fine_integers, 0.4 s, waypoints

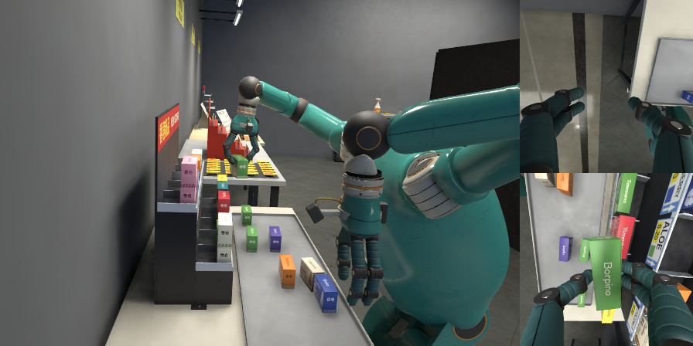R 446 -305 1040, 10 2 -99, 97 20 10, 32, tips 0 -25 145, 12 24 146, -12 24 147. L 303 437 992, 0 0 -100, 1 -100 -1, 62, tips 0 40 145, 12 -39 146, -12 -39 146. Base. Camera 524 1018 1293, -11 -97 -21, -99 10 6
44594,-30512,104003,19417,23848,1233,3163,0,-2489,14538,1152,2400,14637,-1151,2369,14677,30267,43684,99181,-31365,-155,78,6214,0,4030,14543,1152,-3894,14623,-1152,-3894,14623,0,0,0

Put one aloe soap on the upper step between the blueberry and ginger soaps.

54042,-26421,106003,21681,21717,1196,1739,0,-1566,14272,1151,1842,14505,-1151,1673,14519,30312,43736,99279,-31416,-2,-3,6241,0,3974,14597,1151,-3782,14690,-1151,-3781,14690,-61,16,1
